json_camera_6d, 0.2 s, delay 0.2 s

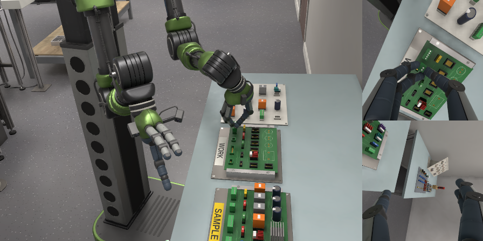R -26 101 823, 39 77 -49, 9 -57 -82, 126, tips 0 -75 146, 12 74 147, -12 74 147. L 178 6 1271, 1 76 65, 97 -17 19, 1, tips 0 10 145, 12 -14 147, -12 -2 144. Base. Camera 787, -8 -84 -54
{"right": {"position": [-0.026, 0.101, 0.823], "rotation": [0.915, -0.279, 0.293, 0.090, -0.568, -0.818], "gripper": 0.126, "thumb": [0.000, -0.075, 0.146], "index": [0.012, 0.074, 0.147], "middle": [-0.012, 0.074, 0.147]}, "left": {"position": [0.178, 0.006, 1.271], "rotation": [-0.258, -0.623, 0.739, 0.966, -0.174, 0.191], "gripper": 0.001, "thumb": [0.000, 0.010, 0.145], "index": [0.012, -0.014, 0.147], "middle": [-0.012, -0.002, 0.144]}, "base": [0.000, 0.000, 0.000]}

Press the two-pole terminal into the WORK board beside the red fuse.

{"right": {"position": [-0.026, 0.101, 0.823], "rotation": [0.914, -0.279, 0.294, 0.089, -0.568, -0.818], "gripper": 0.126, "thumb": [0.000, -0.075, 0.146], "index": [0.012, 0.074, 0.147], "middle": [-0.012, 0.074, 0.147]}, "left": {"position": [0.172, 0.034, 1.260], "rotation": [-0.257, -0.616, 0.744, 0.966, -0.171, 0.192], "gripper": 0.000, "thumb": [0.000, 0.004, 0.142], "index": [0.012, -0.003, 0.143], "middle": [-0.012, -0.002, 0.144]}, "base": [0.000, 0.000, 0.000]}
